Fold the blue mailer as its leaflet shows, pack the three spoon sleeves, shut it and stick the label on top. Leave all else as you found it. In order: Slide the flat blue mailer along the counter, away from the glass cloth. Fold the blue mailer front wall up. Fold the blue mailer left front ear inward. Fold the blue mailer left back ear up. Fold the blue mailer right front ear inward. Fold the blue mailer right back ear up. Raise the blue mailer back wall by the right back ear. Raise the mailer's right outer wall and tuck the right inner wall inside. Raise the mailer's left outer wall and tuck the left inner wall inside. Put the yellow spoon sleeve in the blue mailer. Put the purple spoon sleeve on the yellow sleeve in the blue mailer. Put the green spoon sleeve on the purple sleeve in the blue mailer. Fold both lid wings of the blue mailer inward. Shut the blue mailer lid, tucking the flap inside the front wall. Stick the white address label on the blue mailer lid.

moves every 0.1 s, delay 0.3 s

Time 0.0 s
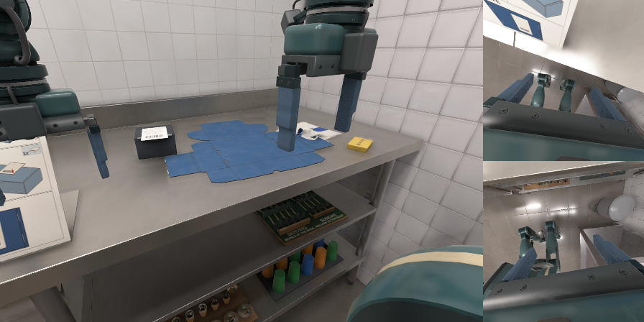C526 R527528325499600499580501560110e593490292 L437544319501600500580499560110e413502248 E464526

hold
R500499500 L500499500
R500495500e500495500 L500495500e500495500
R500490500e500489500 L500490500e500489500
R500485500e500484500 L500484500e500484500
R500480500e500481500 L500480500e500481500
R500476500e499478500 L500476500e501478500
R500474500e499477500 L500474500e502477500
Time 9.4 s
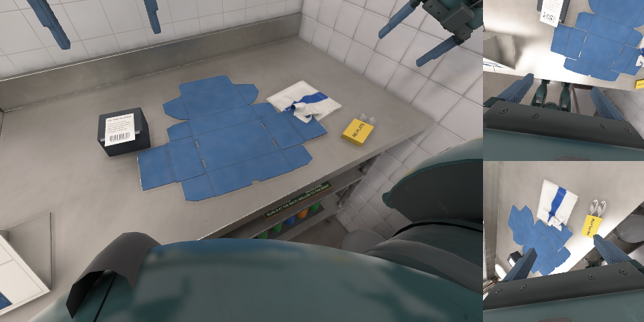C551 R593572388464589528588542478110e618541302 L458535335501600500591499540110e419494272 E476551

R474540532500497485500e465511533
R476528529502496485500e467506528
R478518527503496486500e469501524
R482511524504496487500e473498520
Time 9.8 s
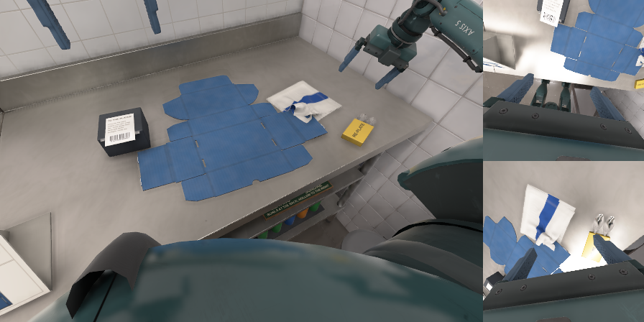C551 R584595403480595524594526478110e604548317 L458535335501600500591499540110e420493271 E476551

R485505520504496488500e477498515
R489501515503496491500e482497511
R492499511503497494500
R496500506502499496500
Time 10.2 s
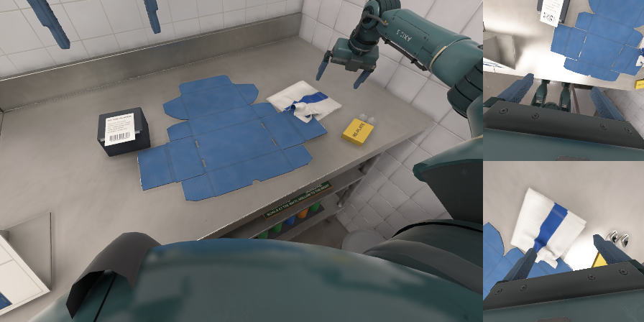C551 R575602414497596528598508485110e592548326 L458535335501600500591499540110e420493271 E476551

R498500502
R500500500500500500500
hold
hold
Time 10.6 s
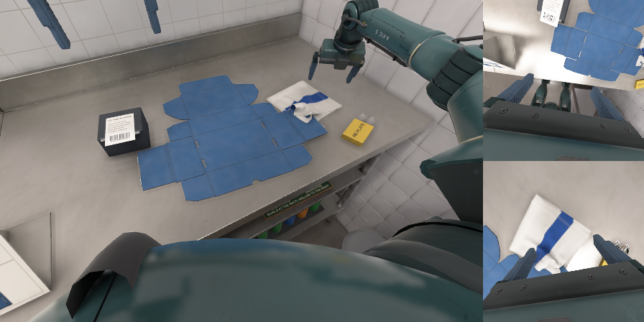C551 R572602418504595531599500488110e589547328 L458535335501600500591499540110e420493271 E476551

R500504500500500500492 L504515503
R500508500500500500483 L508532506500501500500
R500511500 L511549510
R500510500500500500485 L513557512
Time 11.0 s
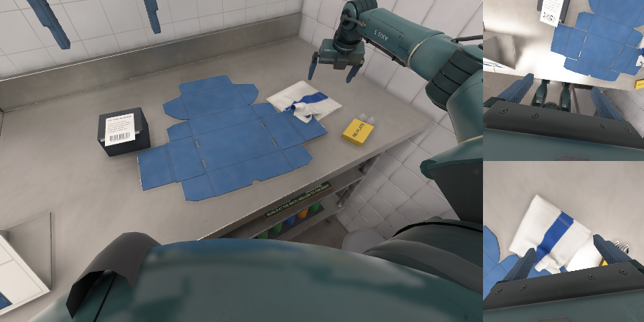C551 R572603418504595531599500488110e589548328 L458535335501600500591499541110e420494272 E476551

R499510500 L515564512500501500500
R499510500500500500492 L516566513e510528518
R500510500 L516567514501501500500
R500510500500500500491 L516567514501501501500
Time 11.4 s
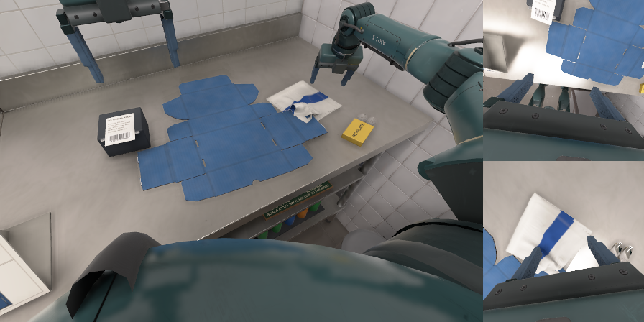C551 R572606418504595531599500488085e588549328 L463556339501600499592499540110e421504278 E476551

R500510500 L516567513
R500510500500500500492 L516565513500501500500
R500510500 L515559512
R500509500 L513554511501502500500
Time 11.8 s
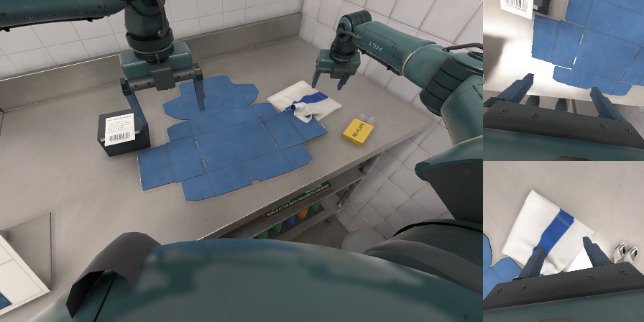C551 R572611418504595531599500488068e588551328 L470584345500600500592500539110e427518286 E476551

R500506500 L510545509
L508535507
L505520504
hold
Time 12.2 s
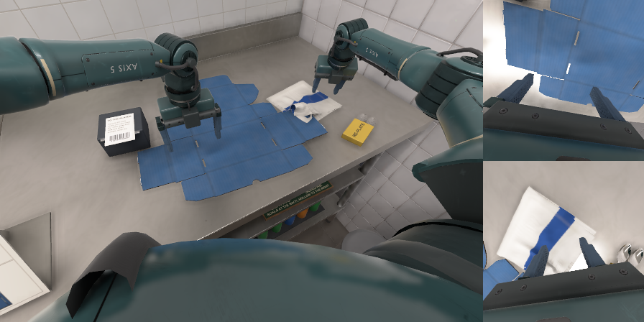C551 R572615418504595531599500488060e587552328 L475608350500600500593500537110e436534290 E476551

hold
hold
R500500500
R500502500500500500495 L500502500
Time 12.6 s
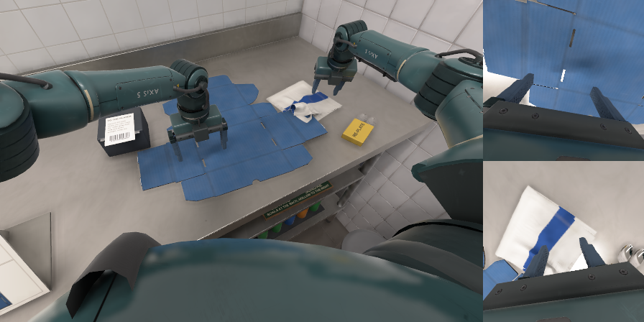C551 R572615418504595531599500488060e587552328 L477615351500600500593500537110e439538291 E476551

R500512500 L500512500
R499523500500500500495 L500523500
R499527500 L500527500
R499523500 L500523501
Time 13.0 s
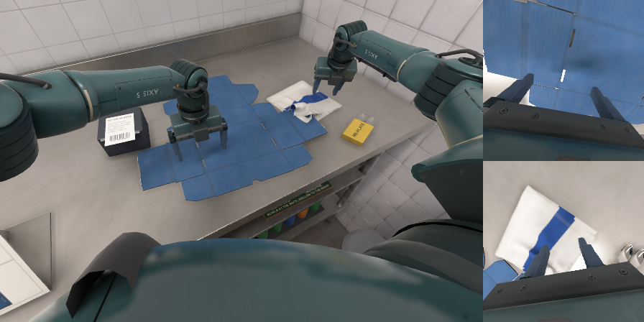C551 R572616418504595531599500488055e587553328 L477617351500600500593500537110e439539291 E476551

R500517499 L500517500
R499512499 L500512500
R499507500 L499508500
R500504501499500500497
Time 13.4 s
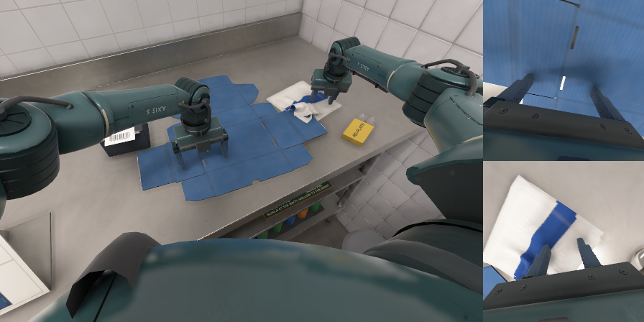C551 R572625418504595531599500488052e584556328 L477626351500600500593500537110e441544290 E476551

R500504501499500500508
hold
hold
hold
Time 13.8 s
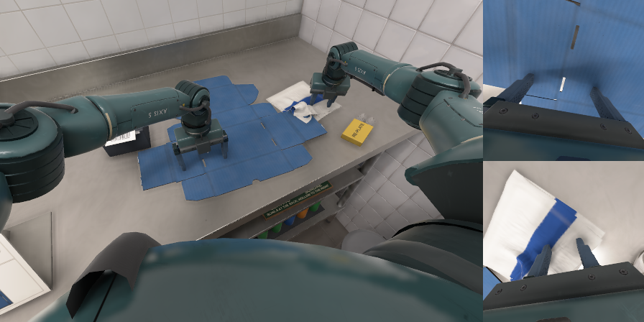C551 R572627418504595531599500488050e583557329 L477626352501600501593499537110e441546291 E476551

hold
R500503501499500500492
R500502501499500500490
R499503501500500501490
R499503501500500501493
hold
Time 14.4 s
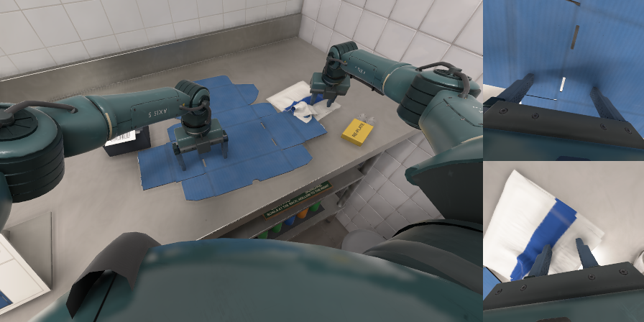C551 R572627418504595531599499488043e582557329 L477626352501600500593499537110e441546291 E476551

hold
hold
R500503500500500500491
hold
R500502501
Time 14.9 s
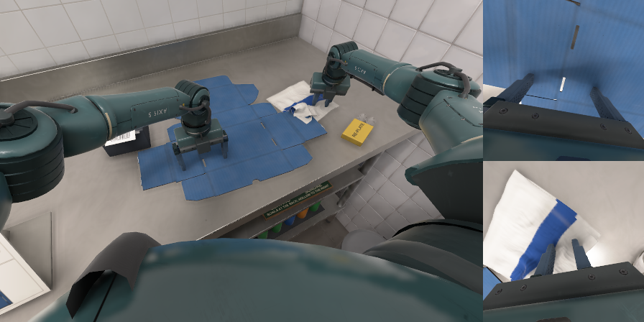C551 R572627418504595531599500488033e583557329 L477626352501600500593499537110e441546291 E476551

hold
hold
hold
R500503501499500500492
hold
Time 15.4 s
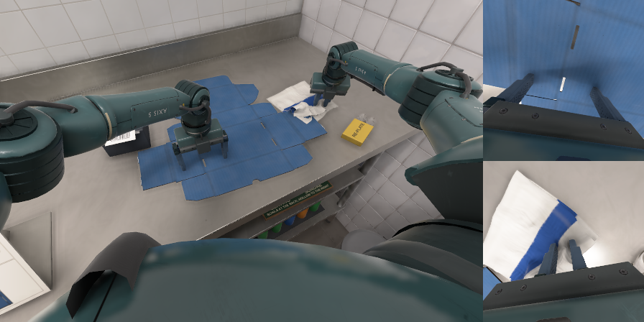C551 R572627418504595531599500488024e583557329 L477626352501600500593499537110e441545291 E476551

hold
hold
R499503501500500500493
hold
R500502500
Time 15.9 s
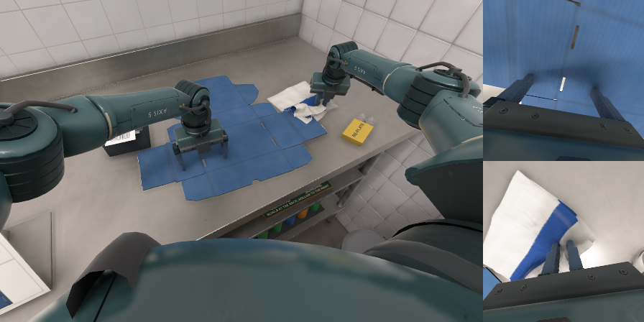C551 R572627418504595531599500488016e583557329 L477626352501600500593499537110e441546291 E476551

hold
R500503501499500500495
hold
hold
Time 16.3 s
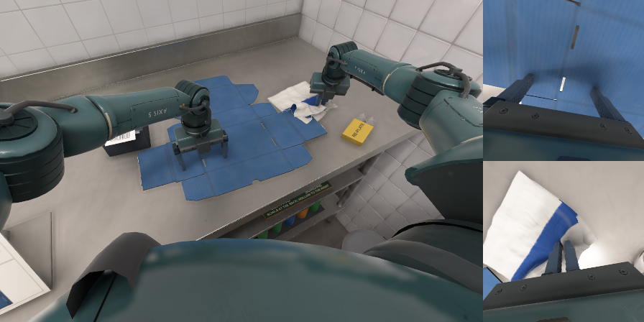C551 R572627418504595531599500488008e583557329 L477626352501600500593499537110e441545291 E476551

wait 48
R500502501
R500500501
R500498501
R503497504502500500500
R508497508505500500500
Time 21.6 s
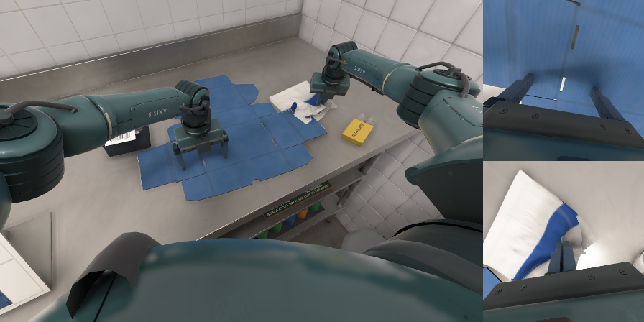C551 R572627418504595530599500488002e583557329 L477626352501600500593499537110e441545291 E476551

R513498512507500499500
R514499514508500499500
R514499514509500499500
R516498514509500498500 L499508499
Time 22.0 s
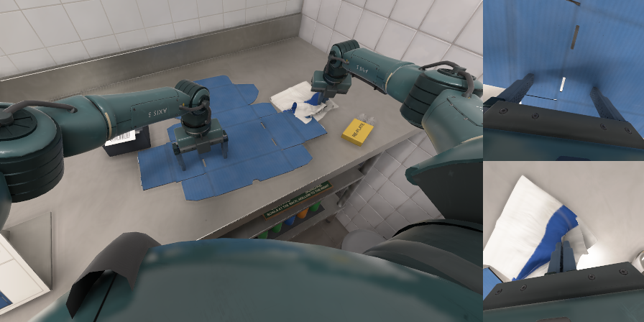C551 R573626419504594533599500488002e584557329 L477626352501600500593499537110e441545291 E476551

R515498514509500498500
R518498515509500498500
R516499512507500498500
R509499507
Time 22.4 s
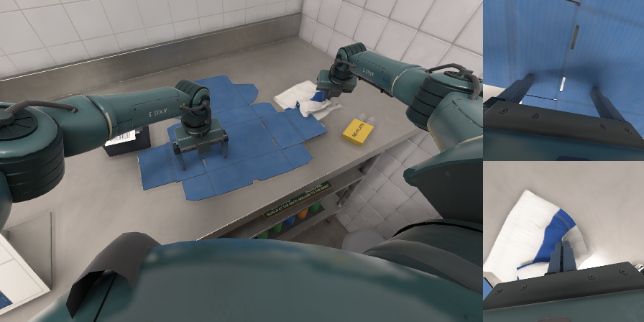C551 R578625424505590544599501488002e586557328 L477626352501600501593499537110e441545291 E476551

hold
hold
R508500503
L497509498
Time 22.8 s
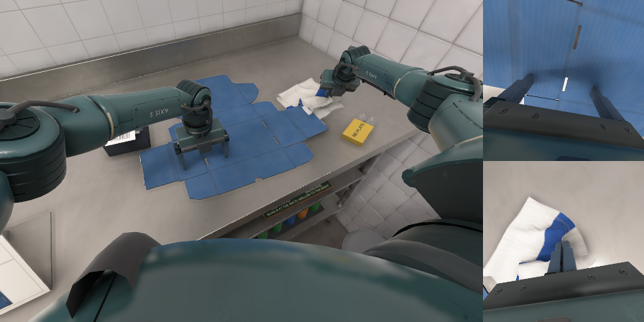C551 R581624427505586551599501489002e587558327 L478626352501600501593499537109e442546291 E476551

L496512498
R508500504502501498500 L496513498
R509500508504501498500
R511500511504501498500
R512500512505501498500
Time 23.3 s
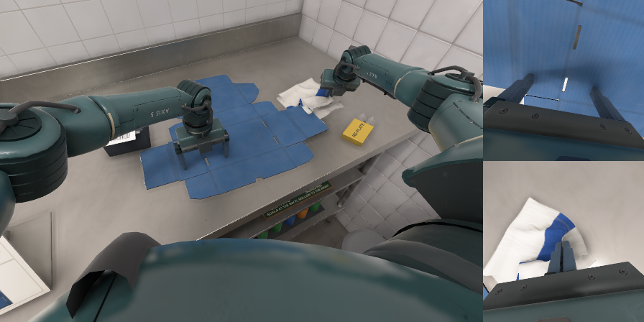C551 R581624428505586551599501489002e587558327 L478626352501600501593499537109e442546291 E476551

R514499512505501497500
R515499512505501497500
R516499513505502497500 L494513496
R517499513506502496500
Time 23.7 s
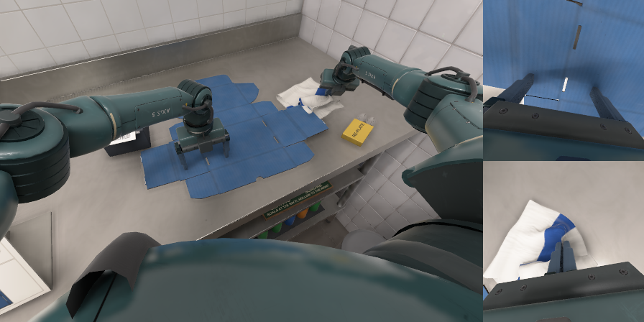C551 R581624430504583555599503489002e585559328 L478626353501600501593499537109e443546291 E476551

R512499510
hold
R498500503501500499500
hold
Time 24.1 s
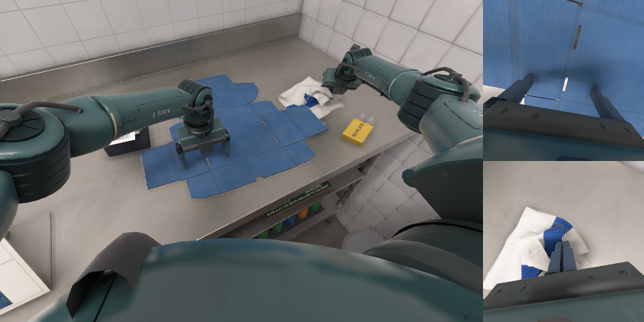C551 R585623434507580560599501488002e582559329 L478626353501600501593499537109e442546291 E476551

hold
L496512496
L497510491e495496500
L498507484e488491500
